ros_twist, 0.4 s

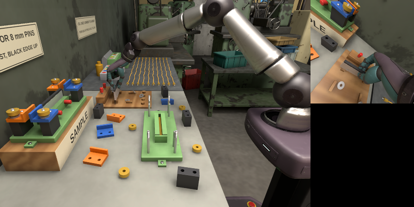R 665 -338 76, -1 0 -100, 100 -1 -1, 3, tips 15 37 124, 23 55 125, 7 55 125, -10 41 57, -22 41 52. Base. Camera 502 531 408, -3 -90 -44, -100 2 1

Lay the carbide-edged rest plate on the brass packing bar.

twist: {linear: {x: -0.138, y: 0.207, z: 0.093}, angular: {x: -0.09, y: 0.26, z: -0.02}}
gripper: {position: 0.000}
thumb: {thumb_x: 0.000, thumb_y: 0.000, thumb_z: 0.000}
index: {index_x: 0.000, index_y: 0.000, index_z: 0.000}
middle: {middle_x: 0.000, middle_y: 0.000, middle_z: 0.000}
ring: {ring_x: 0.000, ring_y: 0.000, ring_z: 0.000}
little: {little_x: 0.000, little_y: 0.000, little_z: 0.000}
cmd_vel: {linear: {x: 0.000, y: 0.000}, angular: {z: 0.000}}
